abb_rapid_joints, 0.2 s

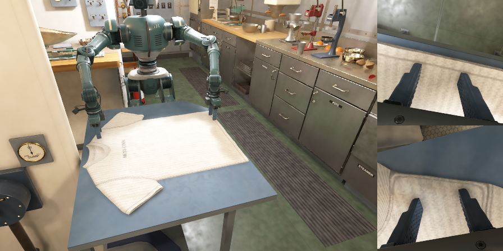R joints 80 29 -112 38 -74 67 -83, 602 -344 843, 0 0 -100, -100 -1 0, 50. L joints 85 25 -120 47 -70 64 -71, 600 274 850, 0 0 -100, 100 1 0, 50. Torso joints 444. Base. Camera 1674 -175 1490, -82 23 -52, 28 96 0
T_ROB_R: MoveAbsJ [80.2,28.9,-112.2,38.3,-73.5,67.0,-82.8], vmax, fine, tool0;
T_ROB_R: g_MoveTo 50.4;
T_ROB_L: MoveAbsJ [84.8,25.0,-119.5,46.9,-70.4,63.9,-70.9], vmax, fine, tool0;
T_ROB_L: g_MoveTo 50.4;
Set_torso [444.4];
Set_base [0.0,0.0,0.0];

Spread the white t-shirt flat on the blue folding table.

T_ROB_R: MoveAbsJ [79.7,28.5,-112.1,37.5,-73.5,66.8,-83.2], vmax, fine, tool0;
T_ROB_L: MoveAbsJ [84.3,24.8,-119.5,46.4,-70.4,63.6,-71.1], vmax, fine, tool0;
Set_base [-0.1,0.3,0.0];
